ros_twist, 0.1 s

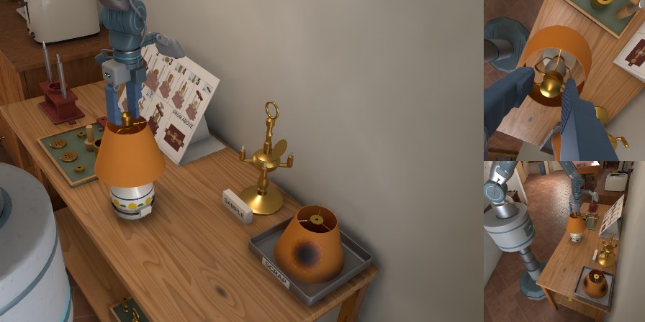R 536 175 299, 0 -1 -100, 100 1 0, 42. Base. Camera -142 -660 948, 65 47 -59, 62 -78 7

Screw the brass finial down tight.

twist: {linear: {x: -0.015, y: 0.035, z: -0.001}, angular: {x: 0.00, y: 0.00, z: 2.07}}
gripper: {position: 0.042}
cmd_vel: {linear: {x: 0.000, y: 0.000}, angular: {z: 0.00}}
